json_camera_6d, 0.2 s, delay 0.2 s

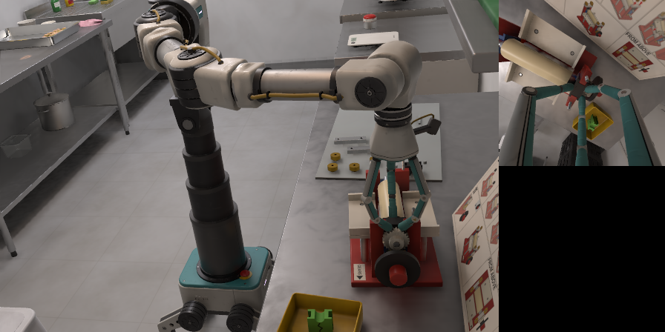R 263 103 990, 13 88 46, -14 48 -87, 21, tips 0 -25 199, 12 7 198, -10 7 199. Base. Camera 727, -13 -88 -46
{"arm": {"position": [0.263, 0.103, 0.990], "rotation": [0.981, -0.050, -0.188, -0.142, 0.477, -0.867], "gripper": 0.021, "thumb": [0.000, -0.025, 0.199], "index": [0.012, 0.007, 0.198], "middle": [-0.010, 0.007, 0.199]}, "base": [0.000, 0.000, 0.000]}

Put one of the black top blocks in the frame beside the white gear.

{"arm": {"position": [0.263, 0.104, 0.990], "rotation": [0.981, -0.050, -0.187, -0.141, 0.477, -0.867], "gripper": 0.022, "thumb": [0.000, -0.026, 0.199], "index": [0.013, 0.007, 0.198], "middle": [-0.012, 0.007, 0.198]}, "base": [0.000, 0.000, 0.000]}
